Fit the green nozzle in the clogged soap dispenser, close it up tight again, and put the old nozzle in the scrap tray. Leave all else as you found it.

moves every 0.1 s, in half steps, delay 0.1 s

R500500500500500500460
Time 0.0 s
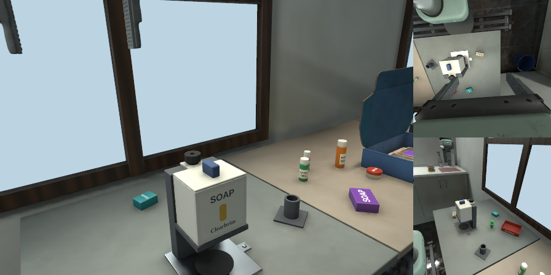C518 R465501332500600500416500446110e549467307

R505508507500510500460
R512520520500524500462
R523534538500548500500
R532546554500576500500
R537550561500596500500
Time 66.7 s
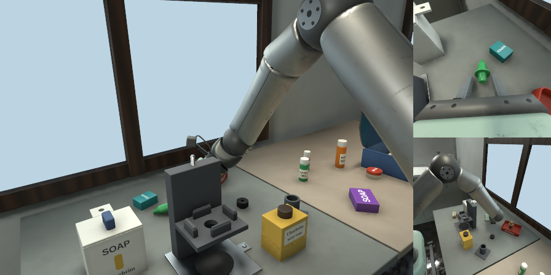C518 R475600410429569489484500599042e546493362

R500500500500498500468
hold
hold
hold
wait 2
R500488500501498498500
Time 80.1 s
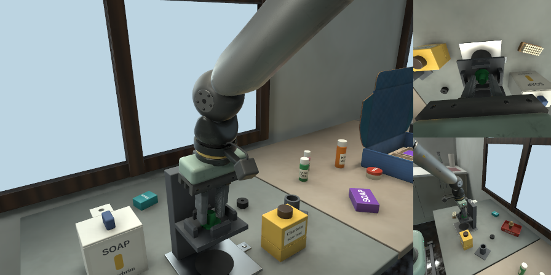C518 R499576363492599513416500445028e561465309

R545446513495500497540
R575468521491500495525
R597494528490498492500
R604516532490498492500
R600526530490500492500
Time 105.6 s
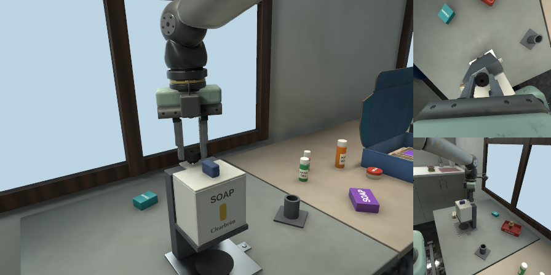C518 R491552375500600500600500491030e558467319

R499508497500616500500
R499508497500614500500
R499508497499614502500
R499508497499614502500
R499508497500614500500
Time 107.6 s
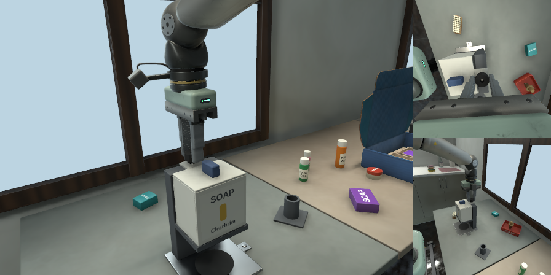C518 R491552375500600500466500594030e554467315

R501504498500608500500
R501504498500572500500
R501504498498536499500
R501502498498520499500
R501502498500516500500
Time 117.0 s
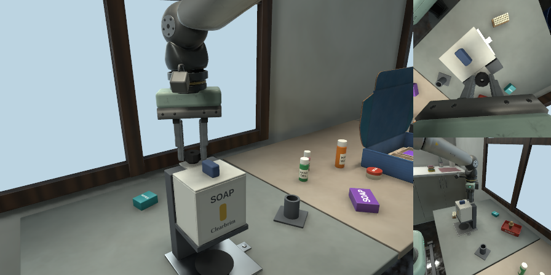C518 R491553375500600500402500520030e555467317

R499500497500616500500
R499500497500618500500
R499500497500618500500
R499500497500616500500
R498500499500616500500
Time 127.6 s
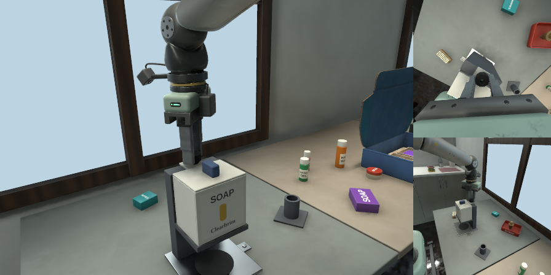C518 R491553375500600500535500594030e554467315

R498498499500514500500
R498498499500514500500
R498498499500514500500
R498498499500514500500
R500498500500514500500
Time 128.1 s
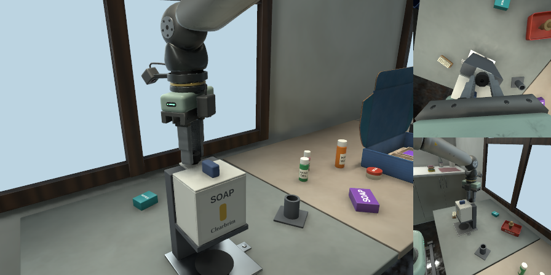C518 R491553375500600500547500588030e554467315

R500498500500514500500
R498498499500514500500
R498498499500514500500
R500498500500514500500e495500493
R500500500500514500500e482500483
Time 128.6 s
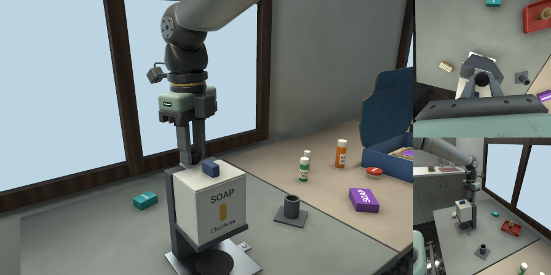C518 R491553375500600500560500580030e553467314

R500500500500514500500e475502475
R500498500
hold
hold
hold
hold
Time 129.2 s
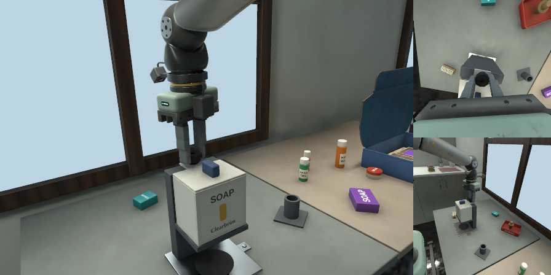C518 R491553375500600500565500576030e550468311

R500496500
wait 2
R500496500500502500510
hold
R500498500500500500500
hold
R500502500500478500500
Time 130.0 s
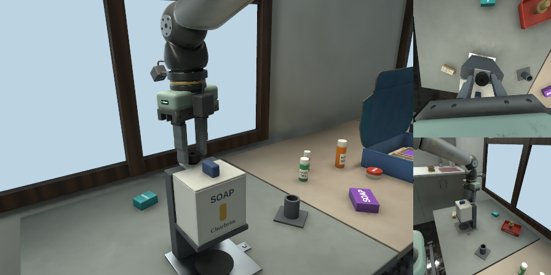C518 R491552375500600500565500576040e550467311

R500502500500432500500
R500500500500396500500
R500498500500384500500
R500500500500384500500
R500500500500384500500
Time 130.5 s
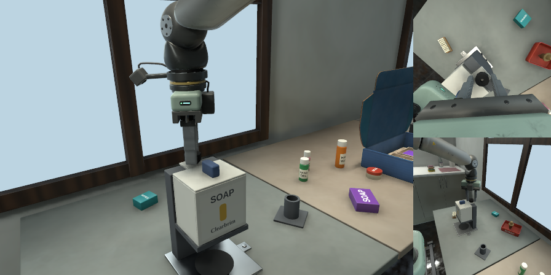C518 R491552375500600500492500600040e551467312

R500500500500384500500
R500500500500384500500
R500500500500382500500
R500500500500382500500
R500500500500384500500
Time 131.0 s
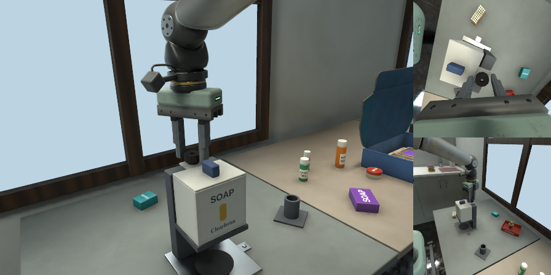C518 R491552375500600500407499537040e552467313

R500500500500384500500
R500500500500384500500
R500500500501384498500
R500500500501384498500
R501500498500384500500
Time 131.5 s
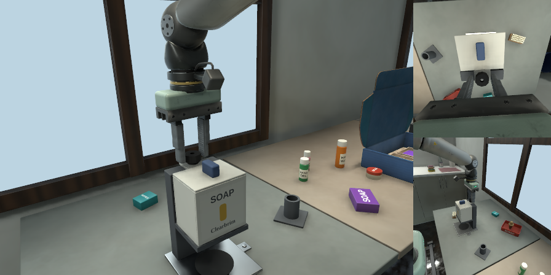C518 R491552375500600500432500426040e553467315

R502500501500382500500e498500499
R500498500500382500500
R498500499500384500500
R502500501500384500500
R500500500500384500500
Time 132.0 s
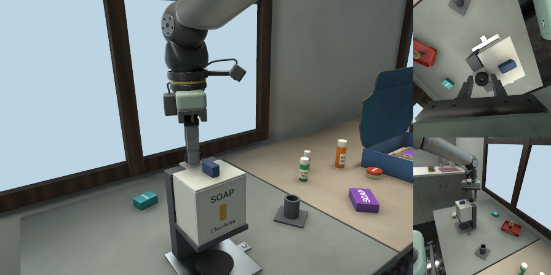C518 R491552375500600500525500403040e554467315

R500500500500384500500
R500500500500384500500
R500500500500384500500
R500500500500384500500
R500500500500384500500
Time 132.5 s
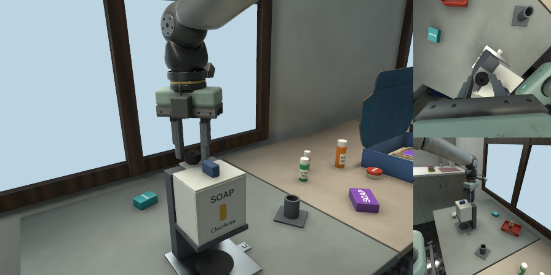C518 R491552375500600500600500490040e555467316

R500500500502402501500
R500500500502444501500
R500498500500474500500
R500500500500484500500
R500500500500486500500
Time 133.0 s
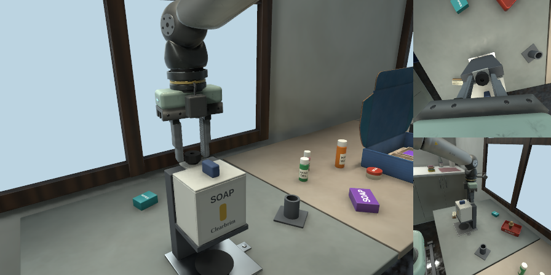C518 R491552375500600500591500542040e555467316

R500500500500486500500
R500500500500486500500
R500500500500486500500
R500500500500486500500
R500500500500486500500
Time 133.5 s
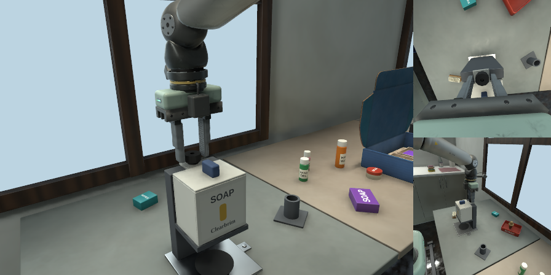C518 R491552375500600500585500552040e556467317

R500500500500486500500
R500500500500486500500
R500500500500486500500
R500500500500486500500
R500502500500484500500e511500517
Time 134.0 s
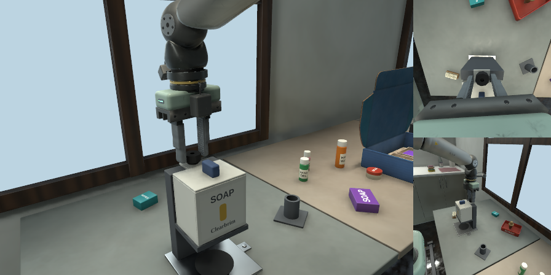C518 R491552375500600500577500564040e556467317

R500502500500484500460e522502530
R503498504500490500500
R500498500e509502509
hold
hold
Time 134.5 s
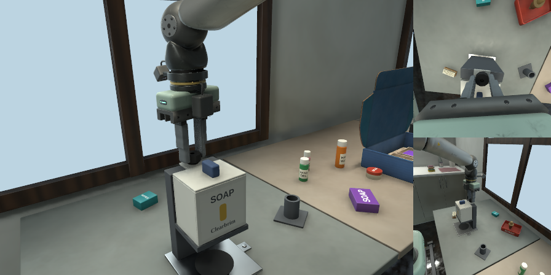C518 R491552375500600500571500570029e559467321

R500498500500530500500
R500498500500578500500
R500498500500608500500
R500498500500616500500
R500498500500616500500
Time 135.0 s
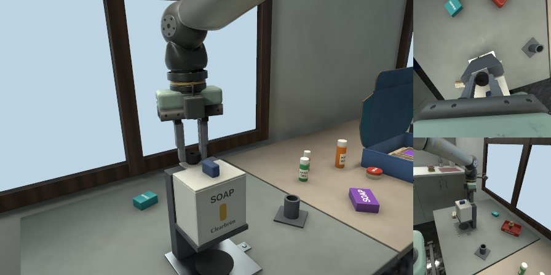C518 R491552375500600500598500518029e559467320

R500498500500616500500
R500498500500618500500
R500498500500618500500
R500498500500616500500
R500498500500616500500
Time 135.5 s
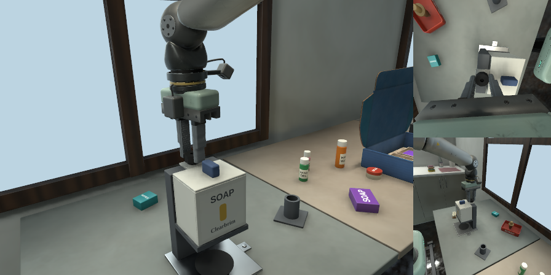C518 R491552375500600500550500414029e557467319

R501498498500616500500
R501498498500616500500
R501498498500616500500
R501498498500616500500
R501498498500618500500
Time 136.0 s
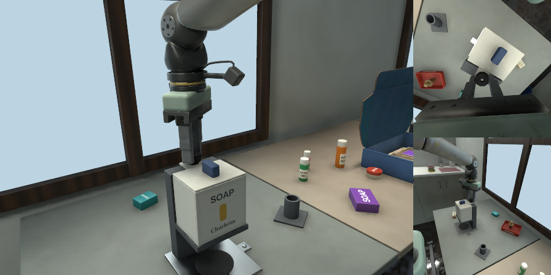C518 R491553375500600500446500416029e556467318

R501498498500618500500
R501498498500616500500
R501498498500616500500
R501498498500618500500
R500500500500486500500
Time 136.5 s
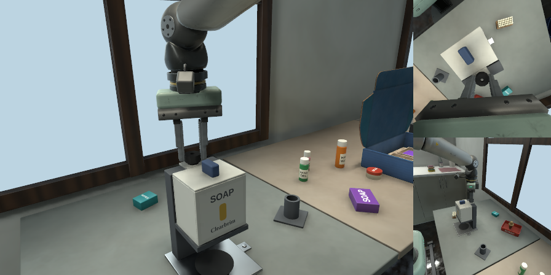C518 R491553375500600500400500509029e555467317

hold
hold
hold
hold
R500500500500510500500
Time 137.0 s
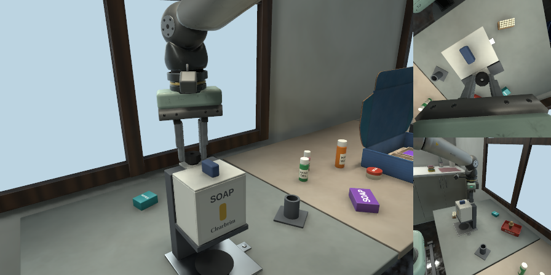C518 R491553375500600500401500483029e555467317

R500500500500526500500
R500500500500536500500
R500500500500538500500
R500500500500530500500
R500500500500500500500
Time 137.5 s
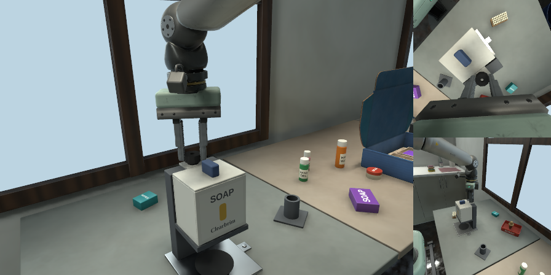C518 R491553375500600500400500506029e555467317

hold
hold
hold
hold
R500500500500496500515
hold
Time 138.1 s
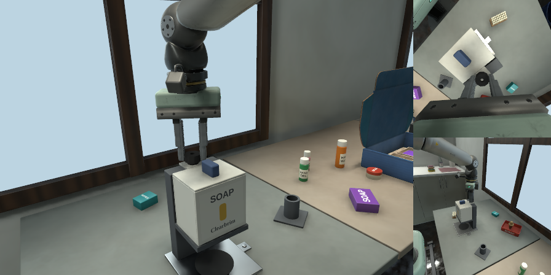C518 R491553375500600500400500504044e555467317

hold
R500486500
R500466500500498500536
R500450500
R500442500500500500500
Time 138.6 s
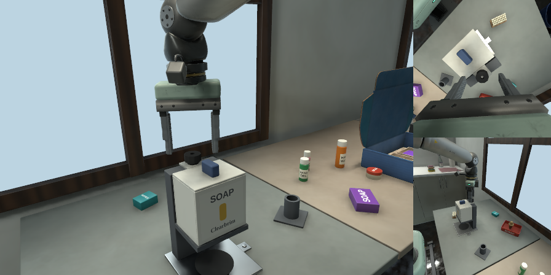C518 R491548375500600500400500502080e556467316

R500448500
R500464500
R500482500
hold
hold
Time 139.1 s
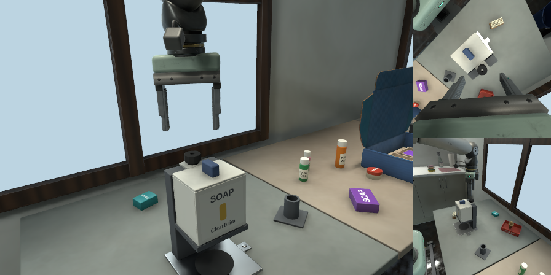C518 R491538375500600500400500502080e557466315

R500500500
hold
hold
hold
hold
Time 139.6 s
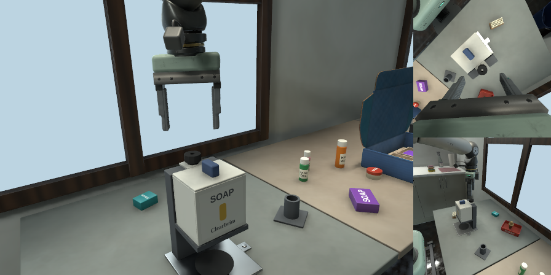C518 R491538375500600500400500502080e557466315

hold
hold
hold
hold
hold
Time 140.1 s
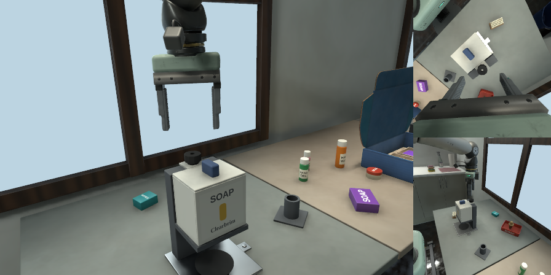C518 R491538375500600500400500502080e557466315

done
